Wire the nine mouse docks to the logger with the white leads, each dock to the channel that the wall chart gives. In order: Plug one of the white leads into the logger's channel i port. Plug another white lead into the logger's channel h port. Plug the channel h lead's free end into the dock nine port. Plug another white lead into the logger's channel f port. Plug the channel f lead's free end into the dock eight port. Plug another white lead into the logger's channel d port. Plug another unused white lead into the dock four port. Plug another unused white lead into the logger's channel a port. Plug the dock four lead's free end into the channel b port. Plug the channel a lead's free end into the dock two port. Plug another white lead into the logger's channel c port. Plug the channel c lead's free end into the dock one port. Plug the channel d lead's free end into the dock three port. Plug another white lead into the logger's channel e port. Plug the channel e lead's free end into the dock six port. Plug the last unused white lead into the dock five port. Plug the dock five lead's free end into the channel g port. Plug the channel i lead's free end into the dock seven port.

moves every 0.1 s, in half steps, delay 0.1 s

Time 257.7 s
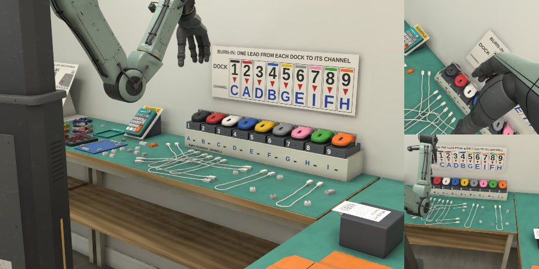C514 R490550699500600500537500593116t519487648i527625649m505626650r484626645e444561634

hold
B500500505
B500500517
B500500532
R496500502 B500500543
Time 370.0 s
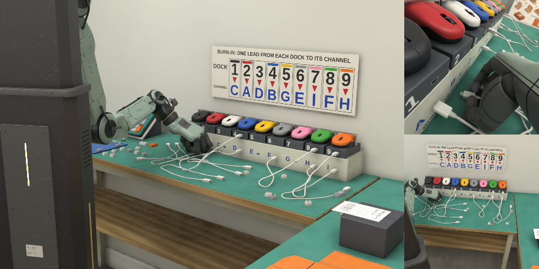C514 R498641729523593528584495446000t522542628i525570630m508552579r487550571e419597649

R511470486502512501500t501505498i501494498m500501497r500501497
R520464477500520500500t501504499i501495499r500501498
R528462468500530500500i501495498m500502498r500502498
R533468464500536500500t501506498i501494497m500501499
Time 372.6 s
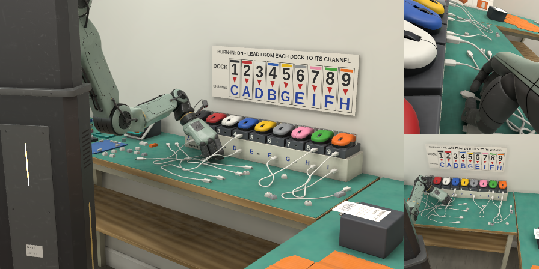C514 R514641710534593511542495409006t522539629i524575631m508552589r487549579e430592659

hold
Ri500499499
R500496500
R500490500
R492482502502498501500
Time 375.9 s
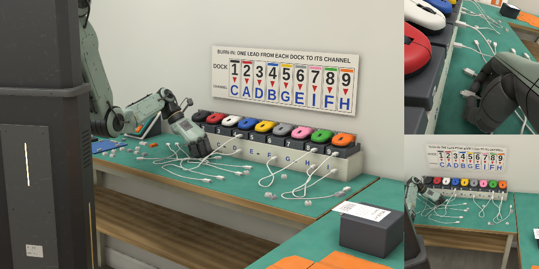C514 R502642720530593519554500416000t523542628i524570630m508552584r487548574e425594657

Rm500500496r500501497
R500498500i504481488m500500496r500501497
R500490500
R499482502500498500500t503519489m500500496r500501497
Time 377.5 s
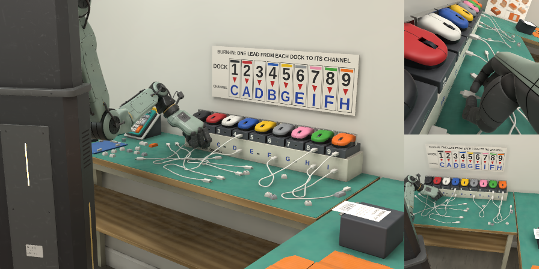C514 R500635725529593522570495429001t522542628i524570631m508554576r487552568e422595655

R516498520
R510500514
R507500512
R506498509
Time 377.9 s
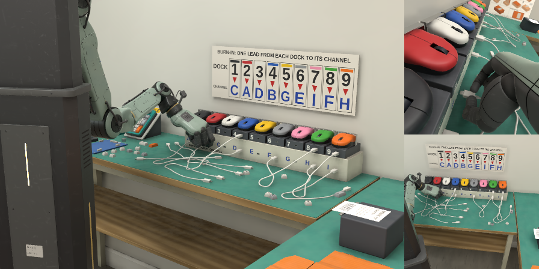C514 R503635729529592526571497429001t522542628i524570631m508554576r487552568e424594657

R506498506
R506500506
hold
hold
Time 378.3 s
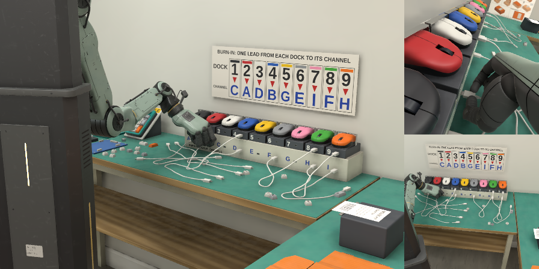C514 R504635730529592525571497429001t522543628i524570631m508554576r487552568e424593658

R503498507499502497500
R505498510501504496500
R507500512502504497500
R507500512
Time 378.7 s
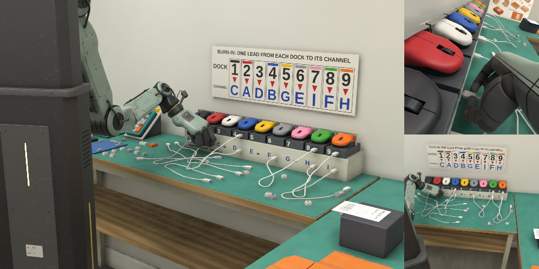C514 R504635730531592525569496428001t521543628i524570631m508554576r487552568e424593659

R508498513
R508498513
hold
hold
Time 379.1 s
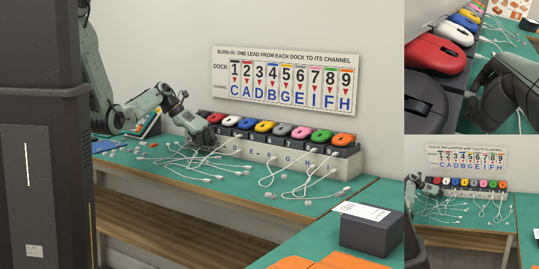C514 R505635731532591525568496427000t520543628i524570631m508554576r487552568e425593660

R503500507500500500500t503510495i502489494
R501500503t499500500i500499500
R499500502t500499500i500501500
R498500499
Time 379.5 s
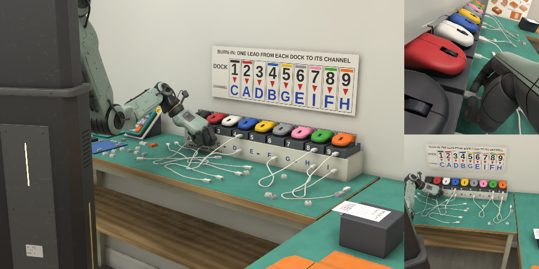C514 R505634731532591525568496427002t520542628i524572631m508554576r487552568e425593660

R497500498t500499500i500501500
R497496498t500498500i500501500
R498488496t500497500i500503500
R497480493
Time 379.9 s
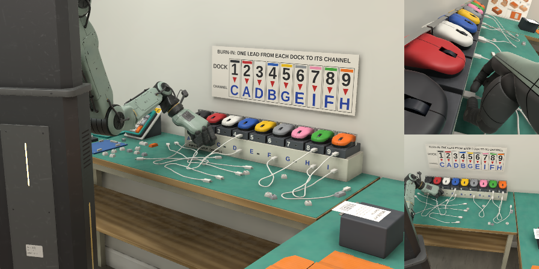C514 R504633731532591525569496427006t520540628i524574631m508554576r487552568e424593659

R500482486500508500500t501499500i500502499m500499504r500499503
R504490476500518500500i500500499m500500507r500499506
R506496468503526499500t502500500m500500507r500499506
R509502461503530499500m500500507r500499506
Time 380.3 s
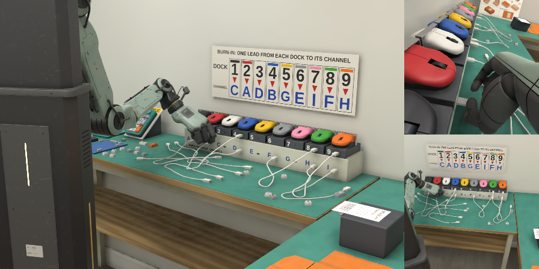C514 R505631726535591522559497420007t521539628i524575630m508554582r487551573e425593659

R509504456502532501500m500499506r500498505
R509506453502534501500m500499505r500498505
R508506455502534501500
R508504458502530501500m500500502
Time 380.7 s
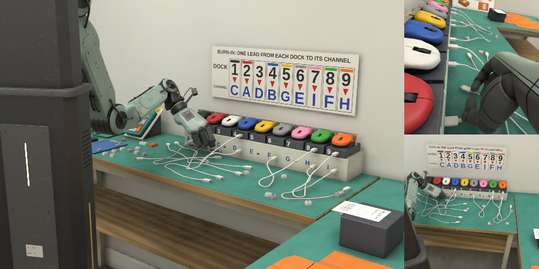C514 R507632716539591515538499407006t522539628i524575630m508553588r487549579e427592660

R507502467502524501500r500500501
R504502476500518500500
R502502487500510500500
hold
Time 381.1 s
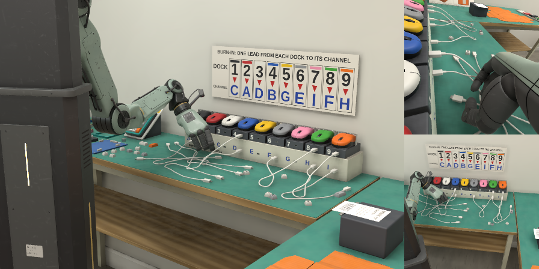C514 R508632710541591511524500403006t522539628i524575630m508553590r487549580e429592660

R500500500
hold
R503502502
R518520505
R532536509
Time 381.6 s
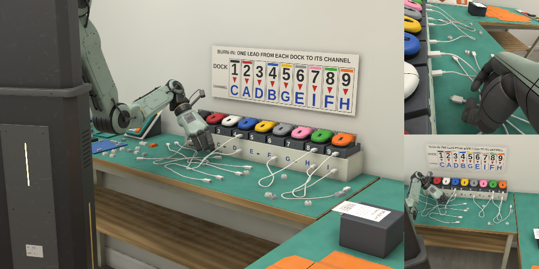C514 R510634710541591510524500403006t522539628i524575630m508553590r487549580e430591661

R529542507500502500500
R516538505
R504522501
hold
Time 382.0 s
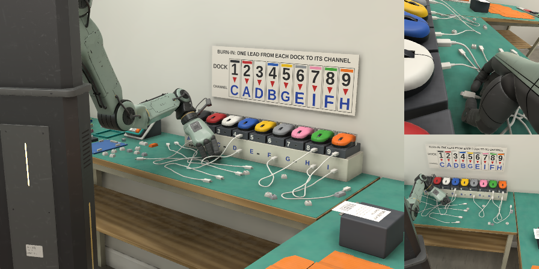C514 R514642711541591510523500403006t522539628i524575630m508553590r487549580e433589663

hold
hold
R500502500t500501500i500498500
Rt500504500i500495500
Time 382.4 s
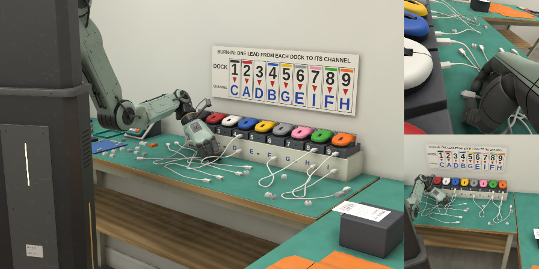C514 R514642711541591510524500403005t522539628i524574630m508553590r487549580e433590663

R498500499
Ri500495500
Rt501502499i501496498
R500498500t502510495i502489494m500500497r500500497
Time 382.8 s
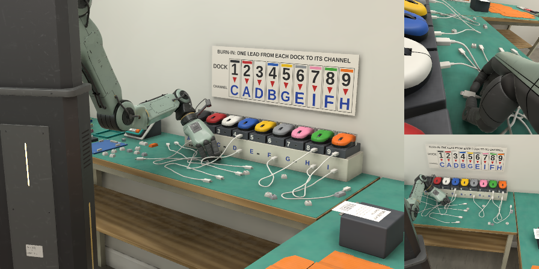C514 R514642711541591510524500403002t522541629i524571631m508553590r487549580e432590663

R500490500t503518490i504482489m500499496r500500496
R499478502500498500500t503520489i504481488
R493468507500492500500m500500496r500500496
R486462515498484499500m500500496
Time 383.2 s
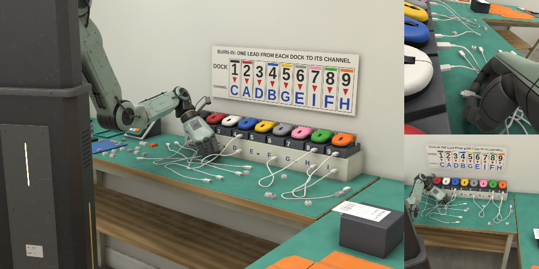C514 R513637712540591511526500403000t522543628i524570630m508552585r487549576e432590662

R480462523497476498500m500500496r500500497
R475462531497468498500m500500496r500501497
R472464532498464499500
R472464532498464499500m500500496r500501497
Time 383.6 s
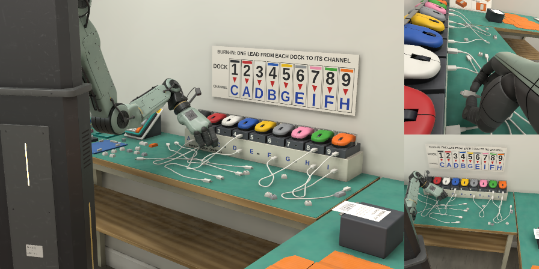C514 R508629718538591518547498412000t523543628i525570630m508552580r487549572e427593659

R472464532497466498500
R474466533497468498500m500501497r500501497
R479474525498474499500
R484482518500480500500
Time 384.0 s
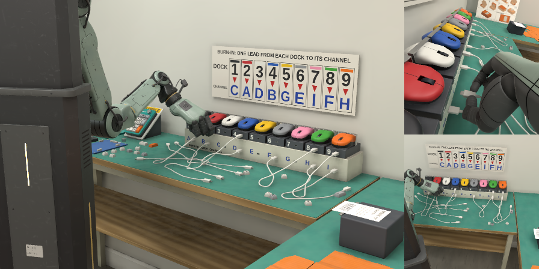C514 R502622725534591525567495426000t523543628i525570630m508553577r487551568e423594656

R492490509m500501499r500501499
hold
hold
R504502505511500498500
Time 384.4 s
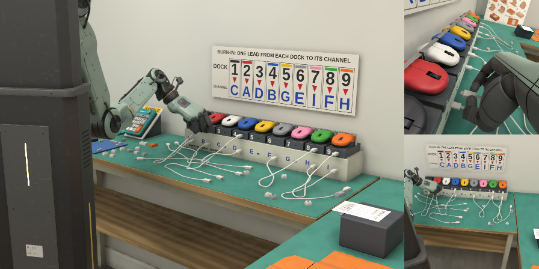C514 R501621726533591526570496429000t523543628i525570630m508554576r487551568e422595656

R507502512520500499500
R508500513516502498500
R510500511
R508500510500500500500
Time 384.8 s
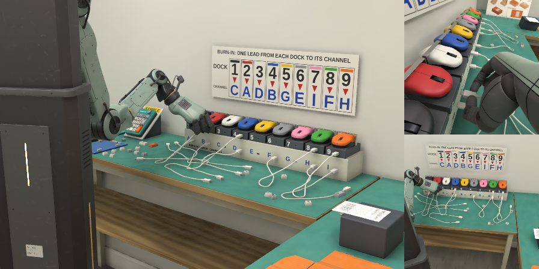C514 R503621730534587535569502428000t523543628i525570630m508554576r487551567e422595655

R506500509
R506500506
R504500505
R504498505
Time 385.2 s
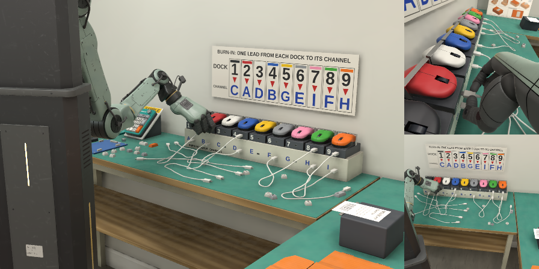C514 R504621730534588534569502428000t522543627i525570630m508554576r487551567e423594656

hold
hold
hold
R503500507504502498500
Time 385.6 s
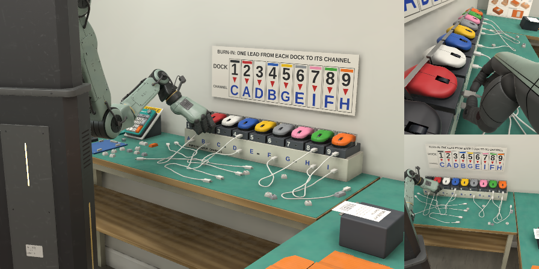C514 R504621730534588534569502428000t522543627i525570631m508554576r487551567e423594656

R505500508508504495500
R505500510
R507498512504500498500
R508498513
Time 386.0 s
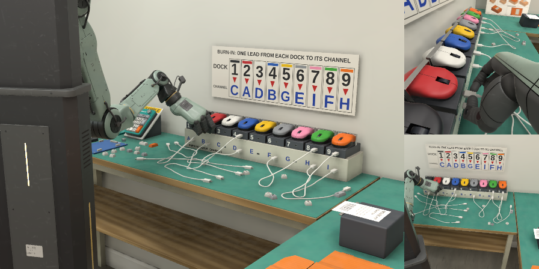C514 R504621731536586537568503427000t521543627i524570631m508554576r487551567e423594655

R510498514
hold
hold
R503498507t503514494i503484492
R502498504t501505498i501494497
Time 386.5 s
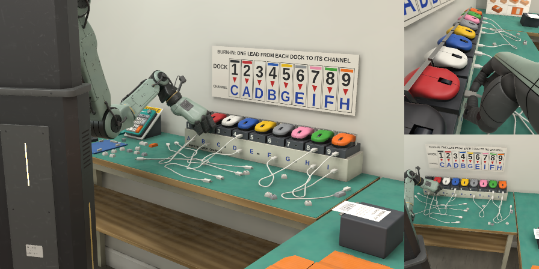C514 R505621732536585537568503427000t521543627i524570631m508554576r487551567e423594656

R501498503t500499500i499500500
R499498502i500501500
R497500501t500499500i500501500
R498498499t500499500i500501500
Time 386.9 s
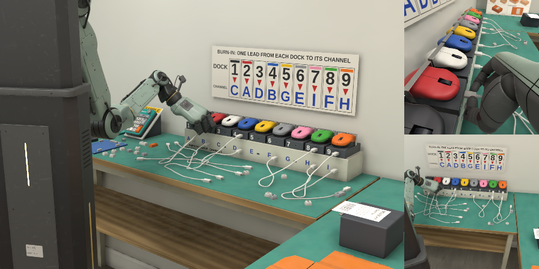C514 R505621732537585538568503427003t521542627i524572631m508554576r487551567e423594656

R497488498t500498499i500502499
R495478497
R479474496496498502500t500499500
R459478497495494504500t501499501m500499506r500498505
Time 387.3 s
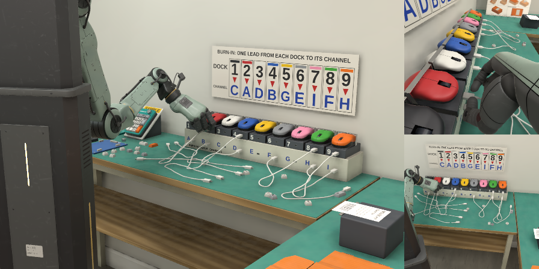C514 R502617731536586537569503427005t521540627i524574630m508554576r487551567e422595656

R435488505494488506500m500498509r500499506
R416496519493484507500t501499501m500498509r500499508
R413498539492484509500t501499501m500500507r500499507
R418502556492484509500m500500505
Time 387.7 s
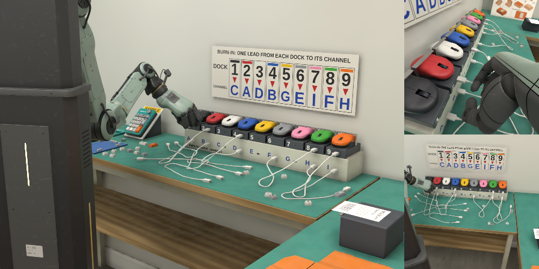C514 R485615735528589536576503435005t522539628i524574630m508552586r487550576e418595655

R424512565493484507500r500499504
R428526563493486507500
R441548555493488507500
R456566543494488506500m500500501
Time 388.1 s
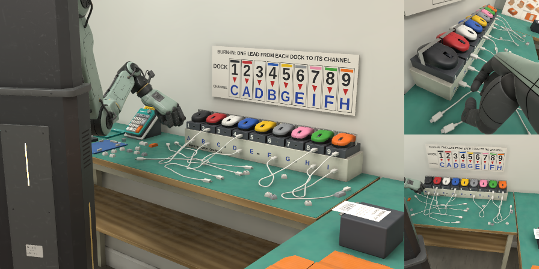C514 R470622748520592533582503443006t522538628i524574630m508552589r487549580e415593663

R470562531498492503500
R480548520499494504500
R492526509
hold
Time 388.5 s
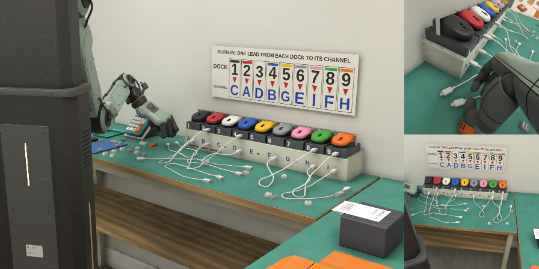C514 R465632753516593532584504446006t522538628i524574630m508552590r487549580e414592664

R501500498500500500500
hold
R501502503t500498500i499502500
R507520514502498501500t500496500i499504500
R514540526502496504500
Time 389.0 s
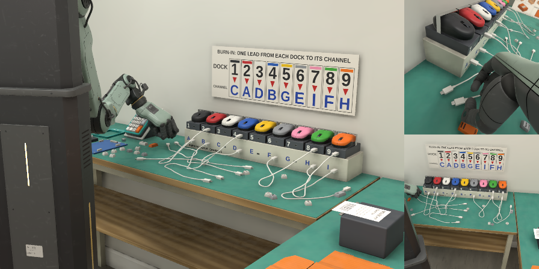C514 R465633754516593532585504447007t522538628i524575630m508552590r487549580e414592665

R512546522
R507538512502498501500
R501522503
hold
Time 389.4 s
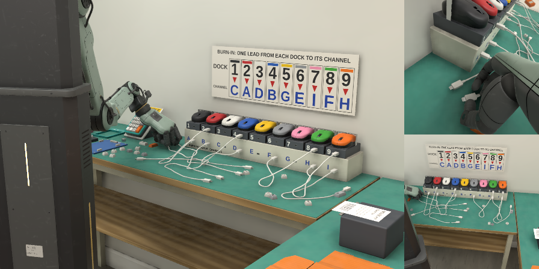C514 R467642758514593533585506448012t522535628i523578630m508552590r487549580e415591666

hold
hold
Rt500501500i500499500
Rt500505500i500496500
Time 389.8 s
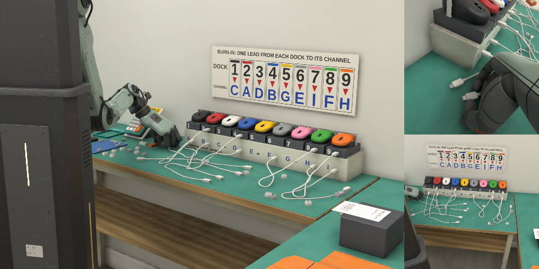C514 R467642758514593534586506449012t522535628i523578630m508552590r487549580e415591666

R500500500
Ri500496500
Ri500496500
Ri500496500
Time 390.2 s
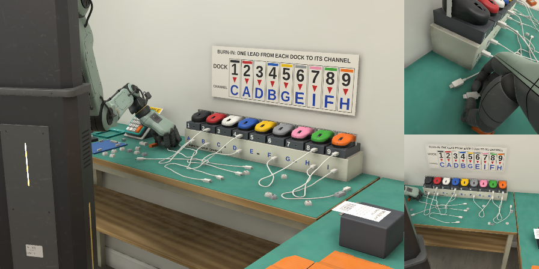C514 R467642758514593534586506449005t522539629i524574630m508552590r487549580e415591666

Rt500496500i501496500
Rt500501499i500498499m500500499r500500499
Rt501509495i501492495m500500497r500500497
Rt502514493i502489493m500499496r500500496
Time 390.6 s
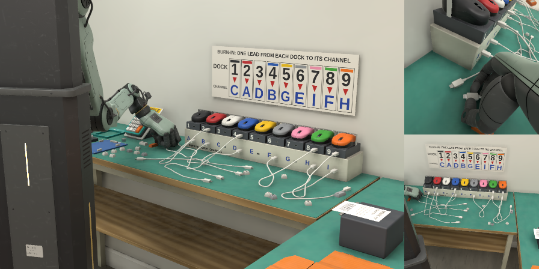C514 R467642758514593534586506449005t522538628i524571630m508552589r487549579e415591666

Rt501512494m500500496
R500498500t501513495i502487494m500500496r500500497
Rm500500496r500500497
Rm500500496r500500497
